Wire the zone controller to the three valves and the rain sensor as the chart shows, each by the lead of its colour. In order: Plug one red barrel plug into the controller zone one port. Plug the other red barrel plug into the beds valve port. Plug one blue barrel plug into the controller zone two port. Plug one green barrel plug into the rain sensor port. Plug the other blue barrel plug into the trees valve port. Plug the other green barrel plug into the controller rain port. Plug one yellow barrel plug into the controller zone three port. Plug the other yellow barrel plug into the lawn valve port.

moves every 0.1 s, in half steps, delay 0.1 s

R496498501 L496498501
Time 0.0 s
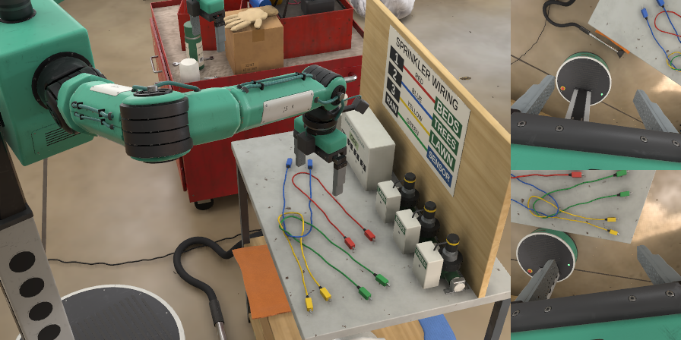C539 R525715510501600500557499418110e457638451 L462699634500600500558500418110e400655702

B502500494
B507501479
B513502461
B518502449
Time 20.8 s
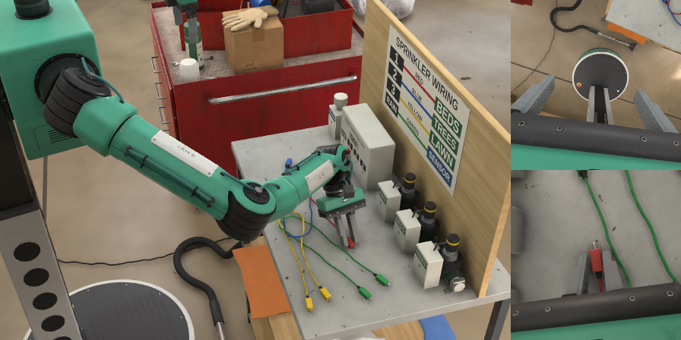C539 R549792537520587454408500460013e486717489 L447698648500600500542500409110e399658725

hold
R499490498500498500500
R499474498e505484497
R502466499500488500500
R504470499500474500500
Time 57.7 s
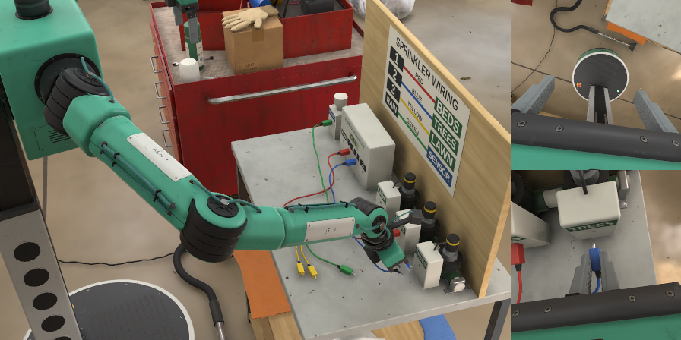C539 R575781505549587512524500403013e473698457 L447699648500600500542500409110e399658725

hold
hold
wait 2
R495496503
hold
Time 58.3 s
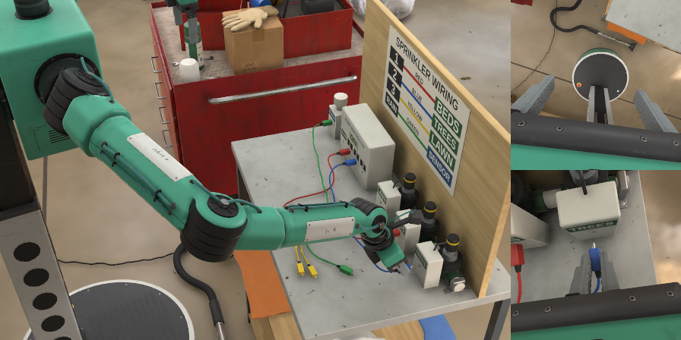C539 R576782505549587512524500403013e473698457 L447698647500600500542500409110e399658725

hold
hold
R500496500
R503496498
R506496498
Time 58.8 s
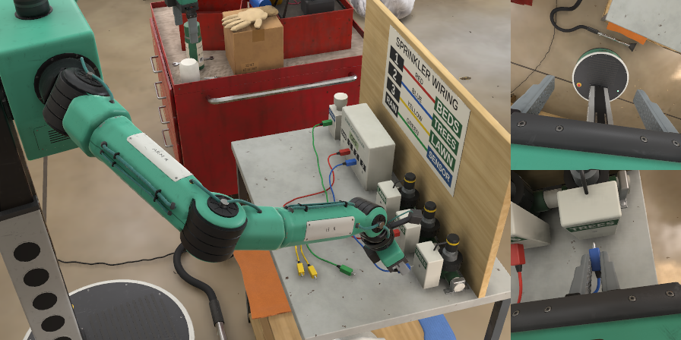C539 R576781505549587512524500403013e473698457 L447698647500600500542500409110e399658725

R506496498
R507496500
R507496500
R507496503
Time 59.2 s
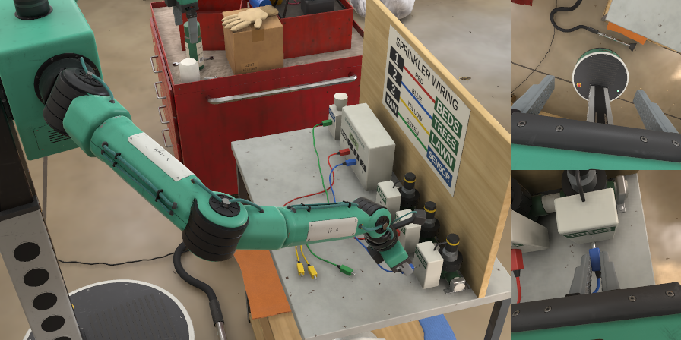C539 R577781505549587512524500403013e474698458 L447698647500600500542500409110e399658725

R507496503
R509496503
R509496503
R509496503
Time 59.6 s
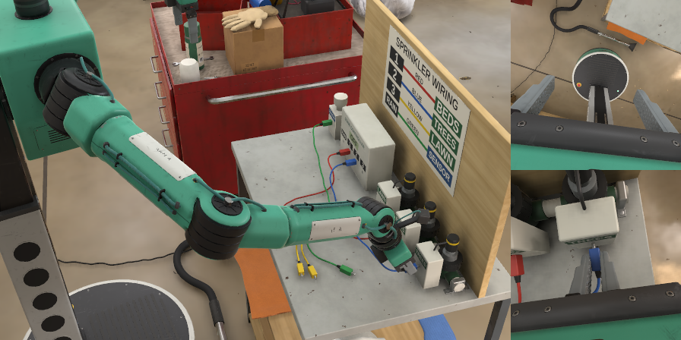C539 R579781505548587512524500403013e475699460 L447698647500600500542500409110e399658725

R512496504
R515496504
R518496505
R521498505
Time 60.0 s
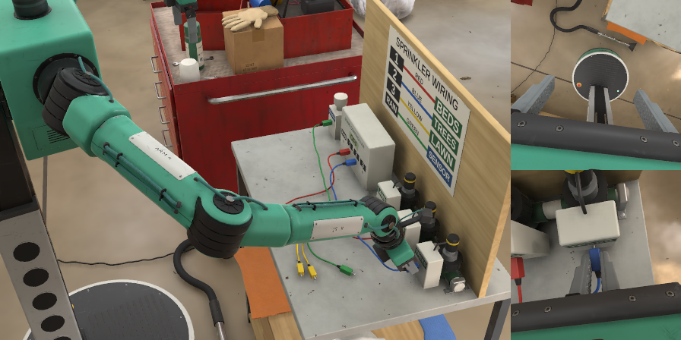C539 R580781505547587512524500403013e476700461 L446698647500600500542500409110e399658725

R521498505
R500498500499500498500
R500498500501500497500
hold
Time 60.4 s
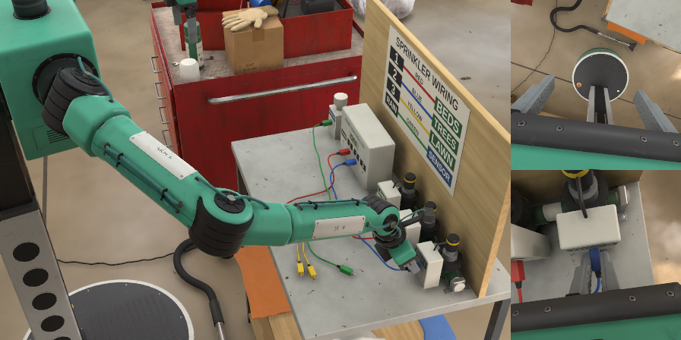C539 R581781505547587511524499403013e477700463 L447698648500600500542500409110e399658725

hold
hold
hold
R498496501501500497500
